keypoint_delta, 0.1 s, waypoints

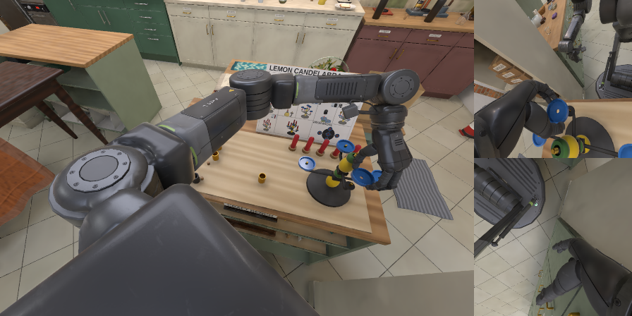R 245 719 -245, -47 48 -74, 42 86 30, 96, tips 15 -12 123, 24 105 124, 6 106 125, -10 40 66, -21 39 60. L 347 411 246, 0 100 0, -27 0 96, 49, tips 16 -14 124, 24 -78 125, 6 -77 125, -10 -43 56, -22 -42 51. Base. Head 44 53. Camera 1453, 0 80 60, 100 0 0

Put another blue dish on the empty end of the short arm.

R498500500501499500502499500t500500500i499500500m500500500r500500500l499500501 L483517496506501486499501515t502480497i499511498m499510498r500500500l500500500 B500499500 E496499
